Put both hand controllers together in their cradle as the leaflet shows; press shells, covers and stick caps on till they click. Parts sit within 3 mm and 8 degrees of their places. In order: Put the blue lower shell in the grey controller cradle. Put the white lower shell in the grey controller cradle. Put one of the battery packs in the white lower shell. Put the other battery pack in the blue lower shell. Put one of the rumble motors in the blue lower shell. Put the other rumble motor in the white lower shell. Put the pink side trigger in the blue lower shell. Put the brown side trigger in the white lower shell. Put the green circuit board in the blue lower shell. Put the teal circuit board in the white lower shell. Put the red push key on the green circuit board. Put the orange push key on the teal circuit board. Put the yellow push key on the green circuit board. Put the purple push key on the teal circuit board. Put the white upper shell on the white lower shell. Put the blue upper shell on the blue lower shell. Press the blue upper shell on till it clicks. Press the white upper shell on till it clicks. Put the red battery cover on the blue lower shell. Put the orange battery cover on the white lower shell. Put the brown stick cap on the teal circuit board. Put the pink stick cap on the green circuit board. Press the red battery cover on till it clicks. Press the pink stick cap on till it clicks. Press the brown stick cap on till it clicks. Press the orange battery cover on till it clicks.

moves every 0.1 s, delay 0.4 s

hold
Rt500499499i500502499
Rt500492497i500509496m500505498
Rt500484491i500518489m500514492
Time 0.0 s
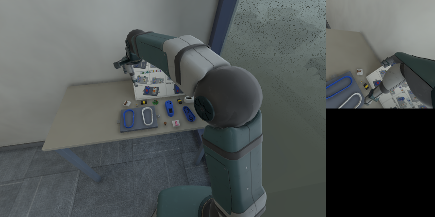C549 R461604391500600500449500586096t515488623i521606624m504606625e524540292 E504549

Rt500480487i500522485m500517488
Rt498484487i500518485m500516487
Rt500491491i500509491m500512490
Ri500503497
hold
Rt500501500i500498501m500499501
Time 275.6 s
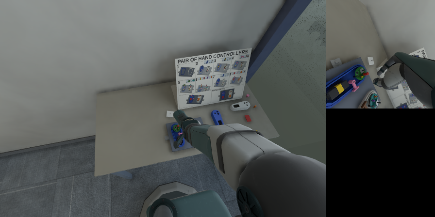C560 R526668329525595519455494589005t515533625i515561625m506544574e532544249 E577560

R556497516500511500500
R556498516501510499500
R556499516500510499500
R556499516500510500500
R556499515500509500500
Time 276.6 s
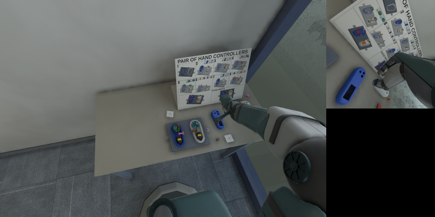C560 R583665346531595508493494600009t515530625i516564625m506544574e554551255 E577560

R555503516501507499500
R554505516501506499500
R554508515500506500500
R548513514500506500500
R539522511501504499500
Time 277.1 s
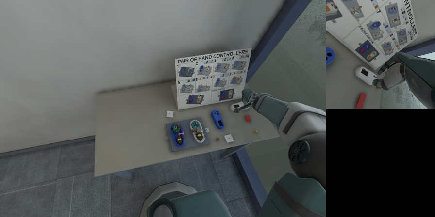C560 R615666356531595503509494599009t515530625i516564625m506544574e569564262 E577560

R525527507501502499500
R511528503
R502520500
R500509500
hold
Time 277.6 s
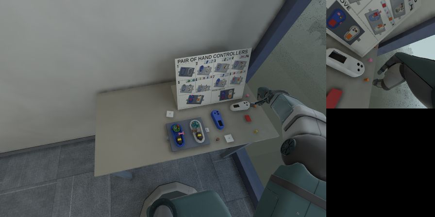C560 R637673362532595500517494598009t515530625i516564625m506544574e578580267 E577560

hold
hold
R499507499t501504499i500497499
R500513499t501505499i500496499m500500498
R500513500t500503500i500499500m500499500
R500509500t500502500i500499500m500500498
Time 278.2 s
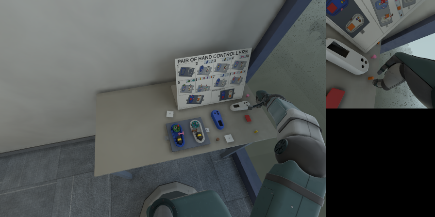C560 R639680363532595500518494598009t515530625i516564625m506544574e580587269 E577560

R500506499t500502500i500499500m500500497
Rt500501500i500499500m500500501
R500500500t500498501i500501501m500500502
Rt500503501i500497501m500500503
Rt500504500
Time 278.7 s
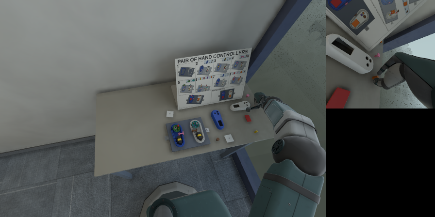C560 R639685363532595500518494598004t515534624i516561625m506543573e581590269 E577560

R500500500t500503499i500498499
Rt500505498i501495498m500500498
Rm500500497
Rm500500497
Rm500500497
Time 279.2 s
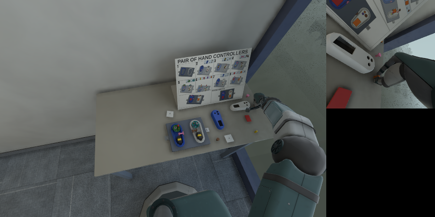C560 R639686363532595500518494598000t515536625i516558626m506543574e581591269 E577560

Rm500500497
hold
R500498500
R500490500
R500480499
R499468499
R495460497
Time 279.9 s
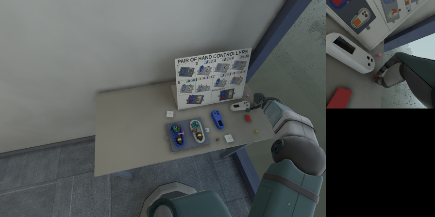C560 R639686363532595500518494598000t515537624i516558625m507544569e581591269 E577560

R481464491500498500500
R467475485500497500500
R460490483500496500500
R461502483499496500500
R468508486499497501500
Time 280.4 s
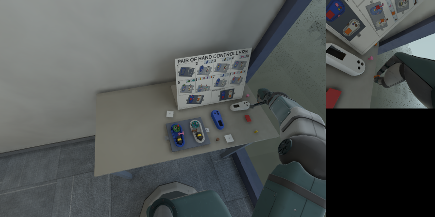C560 R638673362532595501517493598000t515537624i516558625m507544569e579581267 E577560

R477507490499498501500
R488504495500498500500
R495501499500499500500
hold
hold
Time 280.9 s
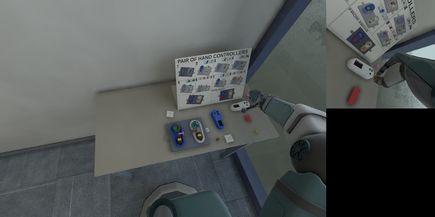C560 R619669354532595503511493599000t515537624i516558625m507544569e571565262 E577560

B499500500
B493500500
B481500500
B466500500
B454500500
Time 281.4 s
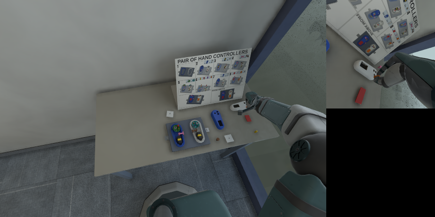C560 R616669353532595503510494599000t515537624i516558625m507544569e569564262 E577560

B446500499
B441500499
B439500499
B442500500
B447500500
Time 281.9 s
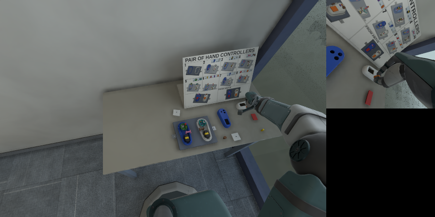C560 R616670353532595503510494599000t515537624i516558625m507544569e569564262 E577560

Rt501504499m500500499 B456500500
B467500499
B481500500
hold
hold
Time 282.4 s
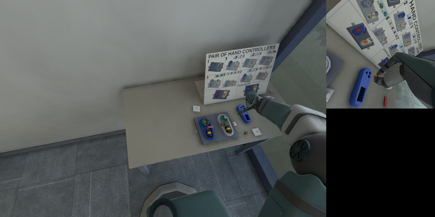C560 R616669353532595503510494599000t515537624i516558625m507544569e570564262 E577560

hold
hold
hold
hold
R492497496500499500500
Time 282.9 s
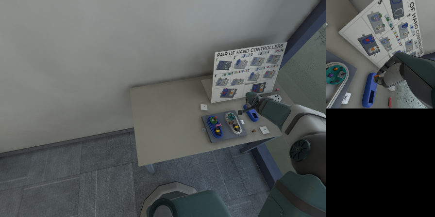C560 R616670353532595503510494599000t516537624i516558625m507544568e569564262 E577560

R482495492500498500500
R471492488500496500500
R463492485500495500500
R460497483500495500500
R462502484500495500500
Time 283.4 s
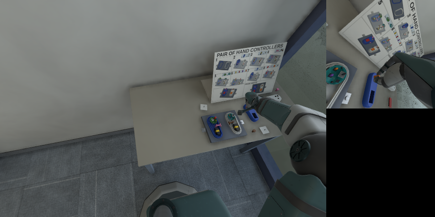C560 R614669352532595503509494599000t516537624i516558625m507544568e569563261 E577560

R473509489
R486514495499498501500
R495510499
hold
R499500499500500500500
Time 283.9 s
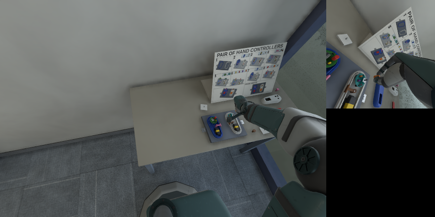C560 R596667345532594506500493600000t516537624i516558625m507544568e561554256 E577560

hold
R500501500
R500506500501500500500
R499512500
R499511500
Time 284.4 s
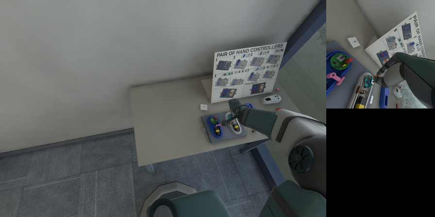C560 R593671343531595506499494600000t516537624i516558625m507544568e560555257 E577560

R500506500
R500503499
R500503499
R500503500
R501502500
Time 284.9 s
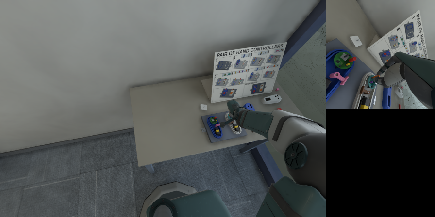C560 R592675343532595507499493600000t516537624i516558625m507544568e560557259 E577560

hold
hold
hold
hold
Rt500502500i500498500
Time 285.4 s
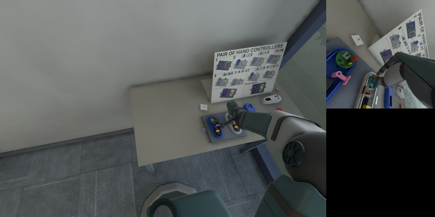C560 R592676343532595507499493600000t516537624i516558625m507544568e561558260 E577560

Rt500499500i500499500
Rt500498500i500502500
hold
hold
hold
Rt500499500m500500502
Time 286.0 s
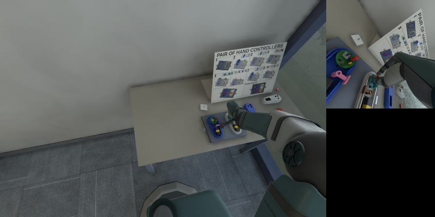C560 R592676343532595507499493600000t516537624i516558626m507544568e561558260 E577560

Rt500498500
Rm500500502
Rm500500502
Rm500500502
Rm500500502
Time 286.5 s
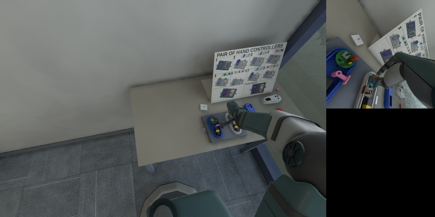C560 R592676343532595507499493600002t516535624i516560625m507544569e561558260 E577560

R500494500m500500502
R500484500
R509478499501505502500m500500502
R526478497504513507500
R543483496506520510500t500488500i499513500
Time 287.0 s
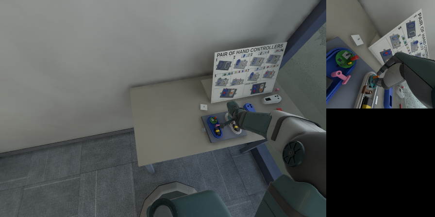C560 R592676343532595507499493600003t515534624i516560625m507544572e561558260 E577560

R552490494506523512500t500481500i499519500
R557494493507524512500
R559496492508524512500
R559497492509524511500i500503500
R559498492509524511500
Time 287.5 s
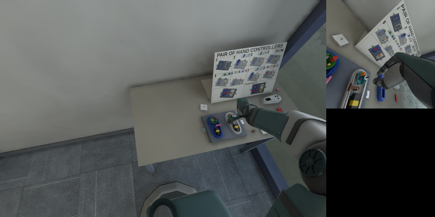C560 R602667342524597507517489598007t515531624i516563625m507544575e563554255 E577560

R559500491509523511500
R559501491510523510500
R559502491510522510500
R558503491510522509500
R558505491511521509500
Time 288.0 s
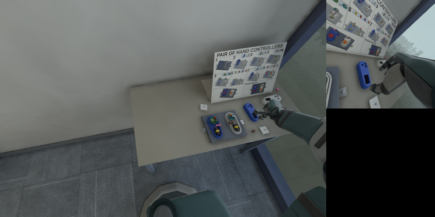C560 R632665339506599515561485578032t515515624i515579625m507544575e576559253 E577560

R557508490511521509500
R550516491511520508500
R539526493511517508500
R525530495509513506500
R511529496507509504500
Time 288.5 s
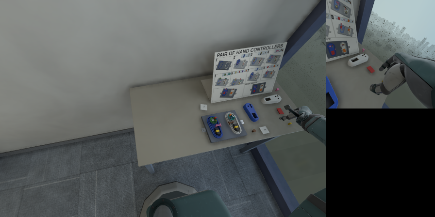C560 R666666336496594534591489540032t515515624i515579625m507544575e592573252 E577560

R502520498504505502500
R500509499
hold
hold
hold
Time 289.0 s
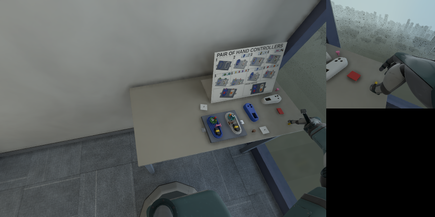C560 R680678334495587549599497515032t515515624i515579625m507544575e599586252 E577560

R500506500t500513500i500488500
R500512500
R500513500t500512500i500487500
R500510500t500508500i500494500
R500505500t499502500i500494500
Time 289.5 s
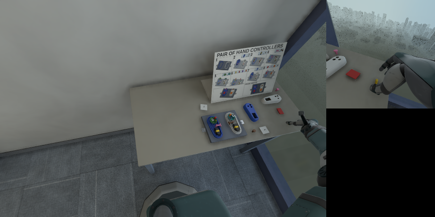C560 R680681334495586550599497514031t515515624i515579625m507544575e600588253 E577560

R500503500t499503500
Rt500502499i501496499m500500499
Rt501504499i501495499m500500497
Rt500501500i500498500m499500500
Rt500502500i500497500m500500499
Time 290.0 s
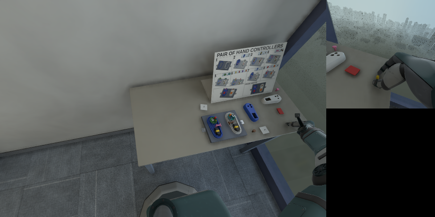C560 R680686334495586550599497514009t515530624i515563626m507544575e600592253 E577560

Rt500502501i500497501m500500501
Rt500503500i500497500m500500501
Rt500504500
Rt500502500i501496499
Rt500503499i501495498m500500498
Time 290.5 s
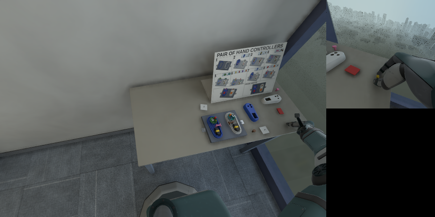C560 R680686334495586550599497514003t515533624i516558625m506544573e600592253 E577560

Rt500503499i501494499m500500497
Rt500504499m500500497
Rm500500497
Rt501504499m500500497
R500498500
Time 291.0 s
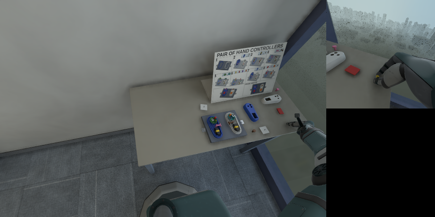C560 R680686334495586550599497514000t515535624i516555625m506544573e600592253 E577560

R500488500
R499475500
R494462500500499500500
R485455500500498500500
R467462500500497500500
